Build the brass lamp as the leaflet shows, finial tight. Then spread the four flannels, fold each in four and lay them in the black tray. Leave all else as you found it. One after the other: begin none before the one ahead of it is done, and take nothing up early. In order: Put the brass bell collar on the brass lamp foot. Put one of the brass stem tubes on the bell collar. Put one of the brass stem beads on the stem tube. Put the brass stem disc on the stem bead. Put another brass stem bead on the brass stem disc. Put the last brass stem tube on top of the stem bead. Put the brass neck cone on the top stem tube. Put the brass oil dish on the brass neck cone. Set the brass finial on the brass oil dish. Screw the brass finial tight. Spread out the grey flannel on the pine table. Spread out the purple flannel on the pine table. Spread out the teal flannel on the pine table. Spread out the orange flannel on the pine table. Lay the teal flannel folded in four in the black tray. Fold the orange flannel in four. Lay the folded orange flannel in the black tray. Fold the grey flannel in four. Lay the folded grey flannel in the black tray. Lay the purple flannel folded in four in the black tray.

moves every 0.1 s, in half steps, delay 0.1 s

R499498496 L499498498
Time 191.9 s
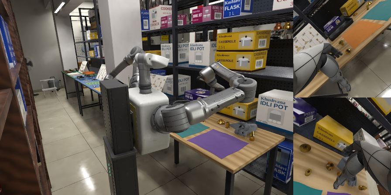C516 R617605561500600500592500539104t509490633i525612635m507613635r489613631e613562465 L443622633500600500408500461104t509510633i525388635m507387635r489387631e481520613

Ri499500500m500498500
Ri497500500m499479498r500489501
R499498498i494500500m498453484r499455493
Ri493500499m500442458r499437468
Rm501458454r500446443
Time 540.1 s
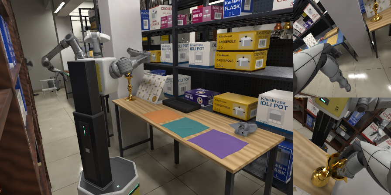C516 R446581749500600500419500441029t515528634i526573635m507573635r489543571e495531687 L272583723500600500445500416104t509510633i525388635m507387635r489387631e315482727

Rt500503500m500496500
Rt500503500i500496500m500496500
Rt500503500i500496500m500501500
Rt500503500i500496500m500501500
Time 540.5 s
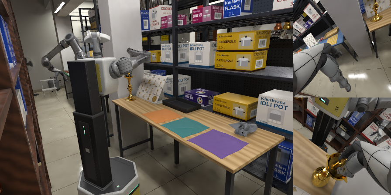C516 R446581749500600500419500441022t515531634i526569635m507570635r489543571e495531687 L272583723500600500445500416104t509510633i525388635m507387635r489387631e315482727

Rt500499500i499500500m500499500
Rt500506499i499498499m500496499r500500499
Rt501513497i498494498m499493498r500500497
Rt501514496i499493498m499493497
Rt501513496i499492498m500492497r500500497
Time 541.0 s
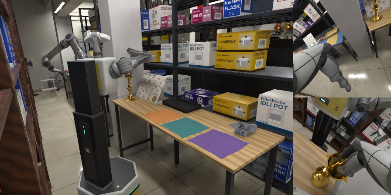C516 R446581749500600500419500441019t516533634i525568635m506569635r489543569e495531687 L272583723500600500445500416104t509510633i525388635m507387635r489387631e315482727

Rt501513496r500500497
Rt500513496r500500497
Rt500513496r500500497
Rt500513496r500501497
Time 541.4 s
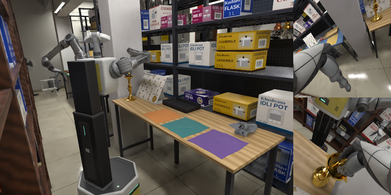C516 R446581749500600500419500441019t516533634i526567635m507569635r489543565e495531687 L272583723500600500445500416104t509510633i525388635m507387635r489387631e315482727

Rt500513496r500501497
Rt500513496r500501497
Rt500513496m499493498r500501498
Rt500513496
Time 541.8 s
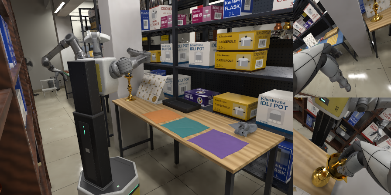C516 R446581749500600500419500441019t516533634i526567635m507568635r489545561e495532687 L272583723500600500445500416104t509510633i525388635m507387635r489387631e315482727

R500498496502504499500t500513496r500502499
R500498496502512499500t500513497
R501498497500524500500t500513496e519496488
R501498497501538502500t500513496
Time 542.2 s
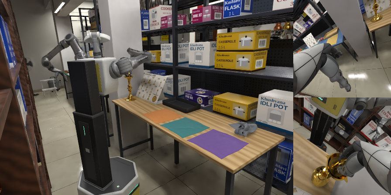C516 R446581749500600500414500449018t516533634i526567635m506568635r489547560e498531685 L272583723500600500445500416104t509510633i525388635m507387635r489387631e315482727

R500498496501548502500t500515495i498492497m500493497
R500498496500550500500t500514496i498492498e545492472
R501498497500550500500t500516495m500493497
R500496496501550502500t500518494i498490497m500492497e540482471
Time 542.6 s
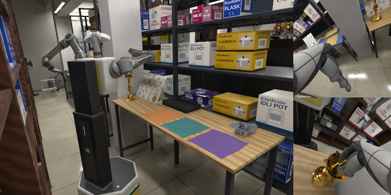C516 R446581749501600500401501483018t516533634i526567635m506568635r489547560e508529679 L272583723500600500445500416104t509510633i525388635m507387635r489387631e315482727

R500498496501550502500t500516495i499491497m500493497
R499498498503550501500t500518494i499490497m500492497
R499498496502550499500t500519494
R499498496500550500500t500515496i498493498m500494498e519460473
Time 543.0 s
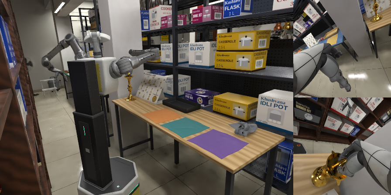C516 R446581749500600500402500521018t516533634i526567635m506567635r489547560e516523672 L272583722500600500445500416104t509510633i525388635m507387635r489387631e315482727

R499498498501548502500t500515496
R499498498503548501500t500515496
R501498497502550499500t500514496m500495498e496438480
R499498498500550500500t500515495
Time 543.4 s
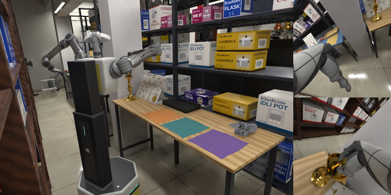C516 R446581749500600500417500556018t516533634i526567635m506567635r489547560e518511667 L272583722500600500445500416104t509510633i525388635m507387635r489387631e315482727

R499498498500550500500t499514496
R501498497500550500500t500515495
R501498497500550500500t499515496
R499498498500550500500t499514496i499494498
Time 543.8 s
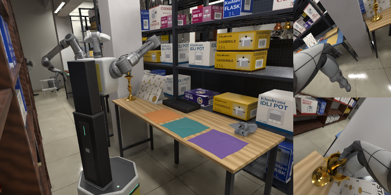C516 R446581749500600499443501582018t516533634i526567635m506567635r489547560e513498664 L272583723500600500445500416104t509510633i525388635m507387635r489387631e315482727

R499498496503550501500t499516495i498493497
R499498498503552501500t500519494i498492497m500494498
R499498498501552502500t500521493i498491497m500492497
R499496498500550500500t500520493
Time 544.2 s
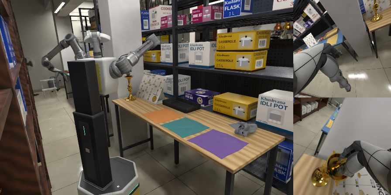C516 R446581749500600500478500598018t516533634i525567635m506567635r489547560e512498665 L272583723500600500445500416104t509510633i525388635m507387635r489387631e315482727

R499498498500550500500t500520493e473496519
R499498498500550500500t500520493
R499496498500550500500t500520493
R499496498499550498500t499520493
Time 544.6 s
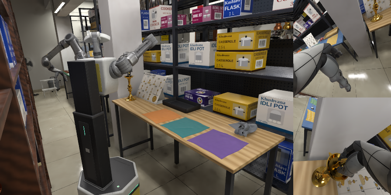C516 R446581749499600500516500599018t516533634i525567635m507567635r489547560e507497669 L272583723500600500445500416104t509510633i525388635m507387635r489387631e315482727

R499498498499550498500t499520494
R499496498500550500500t499520494e450488526
R499496498500550500500t499520493
R499498498499552498500t499520493
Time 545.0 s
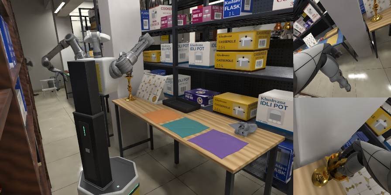C516 R446581749499600500551500586018t516533634i525567635m507567635r489547560e497495674 L272583723500600500445500416104t509510633i525388635m507387635r489387631e315482727

R499498498499550498500t499520493
R499496498500550500500t499520493e447496523
R501496497500546500500t499520493
R501496497499538498500t499520493
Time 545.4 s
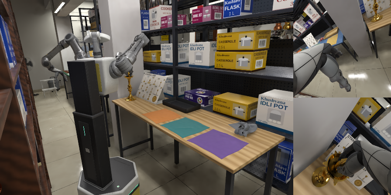C516 R446581749500600501578500562018t516533634i525567635m507567635r489547560e488494678 L272583723500600500445500416104t509510633i525388635m507387635r489387631e315482727

R501496497499526498500t499520493
R501498497498512501500t499520493
Rt499520493
R501496497t499520493
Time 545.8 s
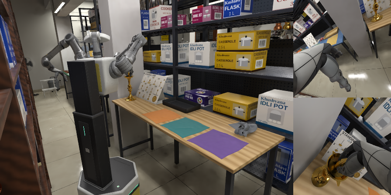C516 R446581749500600500585500552018t516533634i525567635m507567635r489547560e485494679 L272583723500600500445500416104t509510633i525388635m507387635r489387631e315482727

R501496497500500500500t498520493
Rt498520493
Rt498520493
Rt499512496i499494498m500495498
Rt500502500i500499500m500499500
Rt500499500i500501500m500501500
hold
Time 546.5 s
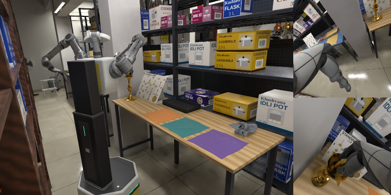C516 R446581749500600500585500552021t515531634i526568635m506568635r489547560e485494679 L272583723500600500445500416104t509510633i525388635m507387635r489387631e315482727

Ri500501500m500501500
Rt500500499i500501500m500501500
Rt500497500i500505500m500505500
Rt499493500i500508500m500509500r500498504
Rr500497507
Rt499496500m500504500r500497507
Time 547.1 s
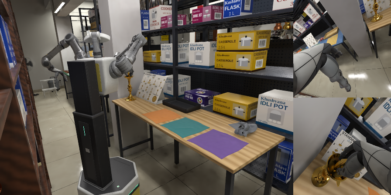C516 R446581749500600500585500552035t514525634i526575635m507577635r489545564e485494679 L272583723500600500445500416104t509510633i525388635m507387635r489387631e315482727

Rt500499500i500502500r500499506
Rr500500504
Rr500500503
hold
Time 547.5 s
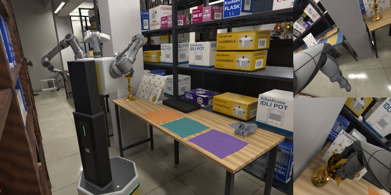C516 R446581749500600500585500552037t514524634i526577635m507577635r489543571e485494679 L272583723500600500445500416104t509510633i525388635m507387635r489387631e315482727

hold
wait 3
R499498498500494500500
R499498498500482500500
R500498496500468500500
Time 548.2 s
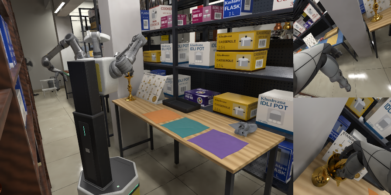C516 R446581750500600500582500558037t514524634i526577635m507577635r489543571e486494679 L272583723500600500445500416104t509510633i525388635m507387635r489387631e315482727

R502498495500450500500e540500482
R503498497500438500500
R502500495501436502500
R500500496501436502500e559514475
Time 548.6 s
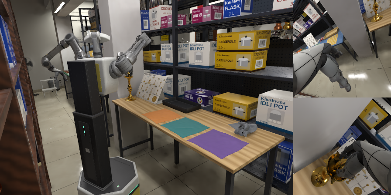C516 R446581749501600500551500586037t514524634i526577635m507577635r489543571e497495674 L272583722500600500445500416104t509510633i525388635m507387635r489387631e315482727

R501498497501434502500
R501498497501434502500
R500498496501434502500e546516475
R500498496501434502500
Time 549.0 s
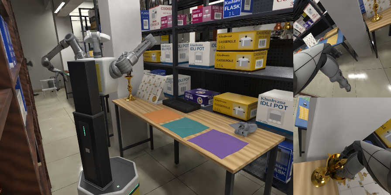C516 R446581749501600500503500600037t514524634i526577635m507577635r489543571e508498668 L272583723500600500445500416104t509510633i525388635m507387635r489387631e315482727

R501496497501436502500
R501498497501436502500e514496486
R503500497499434503500
R504498499500434500500
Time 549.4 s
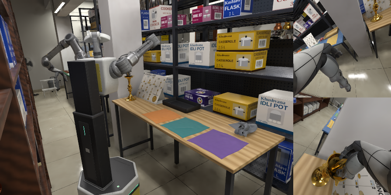C516 R446581749500600499455501589037t514524634i526577635m507577635r489543571e512496664 L272583723500600500445500416104t509510633i525388635m507387635r489387631e315482727

R502496499502436499500e507522508
R499496498500436500500
R501498497498434501500
R502500495499434503500
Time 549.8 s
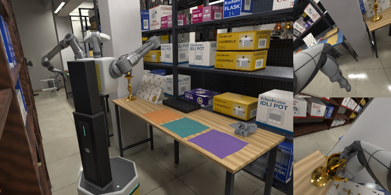C516 R446580750501600500418500558037t514524634i526577635m507577635r489543571e516508667 L272583723500600500445500416104t509510633i525388635m507387635r489387631e315482727

R502500495500434500500
R500498496500434500500e481568538
R499498496500434500500
R500498496499434498500
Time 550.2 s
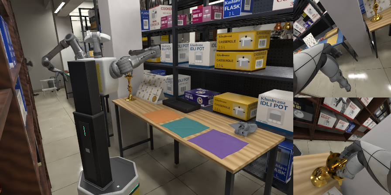C516 R446580749499600501401499512037t514524634i526577635m507577635r489543571e515523673 L272583723500600500445500416104t509510633i525388635m507387635r489387631e315482727

R503500497499434498500e446536547
R503500497499434498500
R502500495499434496500
R500500496499440496500e426508542
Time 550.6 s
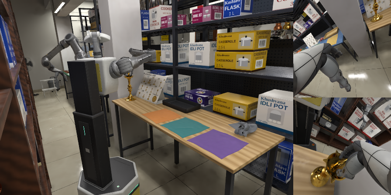C516 R446581749499600501407499463037t514524634i526577635m507577635r489543571e503530682 L272583723500600500445500416104t509510633i525388635m507387635r489387631e315482727

R501498497499454498500
R503498497499468496500
R502498495499484496500
hold
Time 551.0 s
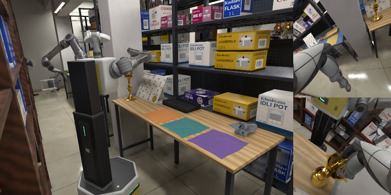C516 R446581749499600500420499441037t514524634i526577635m507577635r489543571e495530687 L272583723500600500445500416104t509510633i525388635m507387635r489387631e315482727

hold
hold
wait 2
R501500497
hold
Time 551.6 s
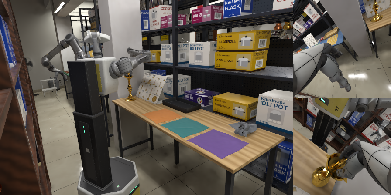C516 R446581749500600500420500441037t514524634i526577635m507577635r489543571e494530687 L272583723500600500445500416104t509510633i525388635m507387635r489387631e315482727

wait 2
Rt500502500i500498500m500497500
Rt501504500i500496500m500495500
Ri500496500
Rt501503500i500496500m500495500
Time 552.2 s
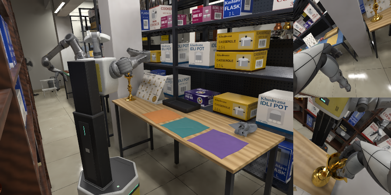C516 R446581749500600500420500441032t515526634i526575635m507574635r489543571e494530687 L272583723500600500445500416104t509510633i525388635m507387635r489387631e315482727

Rt500503500i500496500m500495500
Ri500496500m500495500
Rt500503500i500496500m501500500
Rt500503500i500496500
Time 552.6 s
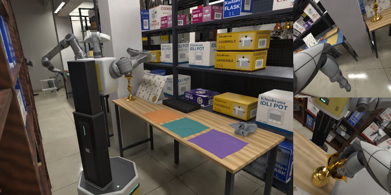C516 R446581749500600500420500441024t515530634i526570635m507570636r489543571e494530687 L272583723500600500445500416104t509510633i525388635m507387635r489387631e315482727

Rt501503500i500495500
Rt501503501i500501500
Rt500501500i499498499m499498499
Rt501509498i499494498m499494498r500500498
Rt501516495i498489497m499490497r500500497
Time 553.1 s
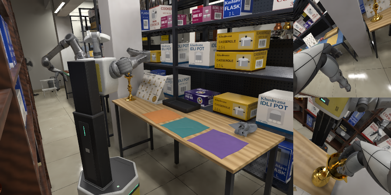C516 R446581749500600500420500441021t516533634i526569635m507570635r489543571e494530687 L272583723500600500445500416104t509510633i525388635m507387635r489387631e315482727

Rt501513496i499491498m500493498r500500497
Rt501514496i499491498m500493498r500500497
Rt501513496r500500497
Rt501513496r500500497
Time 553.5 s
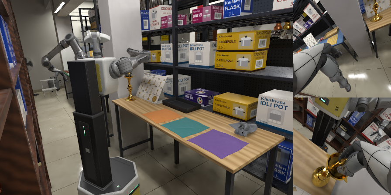C516 R446581749500600500420500441019t516533634i526567636m507569635r489543567e494530687 L272583723500600500445500416104t509510633i525388635m507387635r489387631e315482727

Rt501513496r500500497
Rt500513496r500501497
Rt500513496i498491497r500501497
Rt500513496
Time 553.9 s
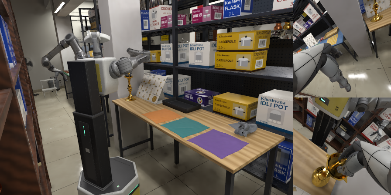C516 R446581749500600500419500441018t516533634i526567636m507569635r489544563e494530687 L272583723500600500445500416104t509510633i525388635m507387635r489387631e315482727

Rt500513496r500501498
R501498497502504499500t500514496
R501498497502512499500t500514496r500501499
R503496497500524500500t500516495i498490497m500493497r499502499
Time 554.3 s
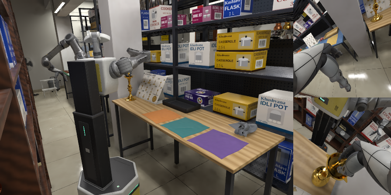C516 R446581749500600500417500444018t516533634i526567635m507568635r489545561e496530686 L272583723500600500445500416104t509510633i525388635m507387635r489387631e315482727

R501498497501538502500t501518494m500492497
R501498497501548502500t501520493i498488496m500491496e544490476
R501496497500550500500t501520493
R500498496500552500500t501519494i497488496
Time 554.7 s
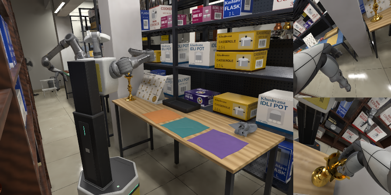C516 R446581749500600500404500473018t516534634i527567636m507568635r488547560e505528681 L272583722500600500445500416104t509510633i525388635m507387635r489387631e315482727

R500498496503552501500t501519494
R500496496501550502500t500517494i497489496m499492497
R501496497501550502500t500515495i498490497m499494498e528470474
R499498498500550500500t500518494m500493497
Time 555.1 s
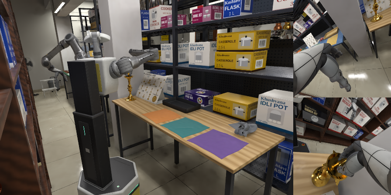C516 R446581749500600500401500512018t516533634i526567635m507568635r488547560e514523674 L272583723500600500445500416104t509510633i525388635m507387635r489387631e315482727

R499496498502550499500t500516495m500494498
R499496498503550501500t500515495i498491497
R499498498503550501500t500514496m500495498e504446477
R499498498500550500500t500515495
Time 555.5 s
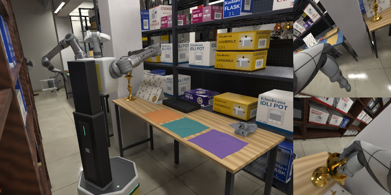C516 R446581749500600500412500548018t516533634i526566635m507568635r488547560e517513668 L272583722500600500445500416104t509510633i525388635m507387635r489387631e315482727

R499498498500550500500t500515496i498492498
R500498500502550499500t500515496m500496499e463416489
R502496499502550499500t500516495
R501498497500550500500t500519494i498491497m500495498
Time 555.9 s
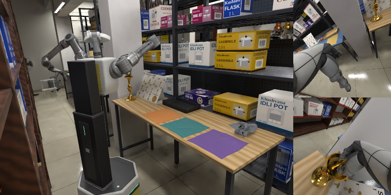C516 R446581749500600500436500577019t516532634i526566636m507568635r488547560e510495665 L272583722500600500445500416104t509510633i525388635m507387635r489387631e315482727

R499498498500550500500t500521493i498490496m500493497
R501498497500550500500t500522493i498489496
R501498497501550502500t500522493
R499496498503550501500t500521493
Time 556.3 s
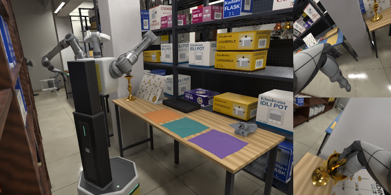C516 R446581749500600499469501595018t516533634i526566635m507567635r488547560e508492664 L272583723500600500445500416104t509510633i525388635m507387635r489387631e315482727

R499496498502550499500t500521493
R500498500500550500500t500521493e475498518
R499498498500550500500t500521493
R499496498500550500500t500521493
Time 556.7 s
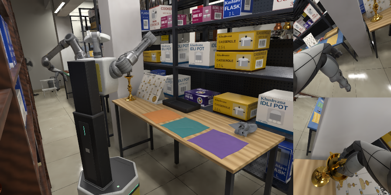C516 R446581749500600500506500600018t516533634i526566635m507567635r488547560e504492667 L272583722500600500445500416104t509510633i525388635m507387635r489387631e315482727

R500496500500550500500t500521493
R499496498500550500500t500521493e451488524
R499496498499550498500t500522493i498490497
R499496498499552498500t500522493
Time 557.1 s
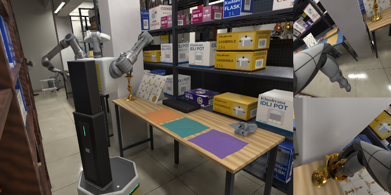C516 R446581749500600500542500591018t516533634i526566635m507567635r488547560e496490672 L272583723500600500445500416104t509510633i525388635m507387635r489387631e315482727

R499496498500552500500t500522493
R500496500500550500500t500522493e444494522
R500496500499550498500t500522493
R499498498499546498500t500522493
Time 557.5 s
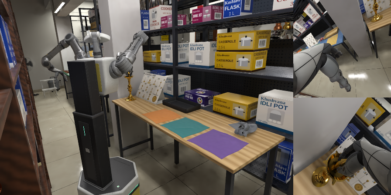C516 R446581749500600500573500568018t516532634i526565635m507567635r488547560e485489676 L272583722500600500445500416104t509510633i525388635m507387635r489387631e315482727

R499498498500536500500t500522493
R501496497500524500500t500522493
R501496497500512500500t500522492
Rt500522492
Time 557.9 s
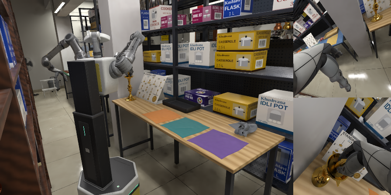C516 R446581749500600501585500553018t516532634i526566635m507567635r488547560e481489678 L272583723500600500445500416104t509510633i525388635m507387635r489387631e315482727

Rt500522493
Rt500522493
Rt500513496i498494498m500496499
R500498500498500501500t500502500i500499500m500499500
Rt500499500i500501500m500501500
hold
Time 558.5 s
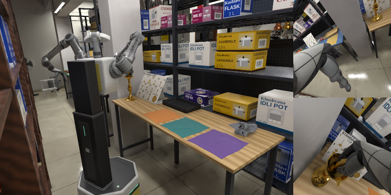C516 R446581750500600500585500552021t515530635i527566636m507568635r488547560e480489678 L272583722500600500445500416104t509510633i525388635m507387635r489387631e315482727

Ri500501500m500501500
Rt500500499i500502500m500501500
R500498496t500497500i500504500m500504500
Rt499493500i500510500m500509500r500498504
Rr500499505
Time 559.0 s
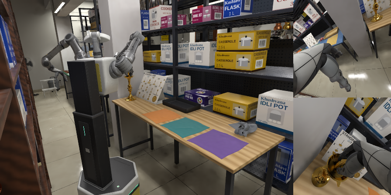C516 R446581750500600500585500552026t515528634i526570636m507571635r488547560e480489678 L272583723500600500445500416104t509510633i525388635m507387635r489387631e315482727

Rt499497500i499506500m500504500r500499506
Rr501499506
Rr501499505
Rr501498504
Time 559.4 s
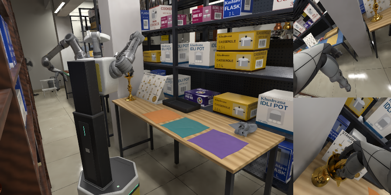C516 R446581750500600500585500553037t514524634i526577636m507577635r489545568e480489678 L272583723500600500445500416104t509510633i525388635m507387635r489387631e315482727

hold
Rm499500500
hold
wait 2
R501498497500496500500
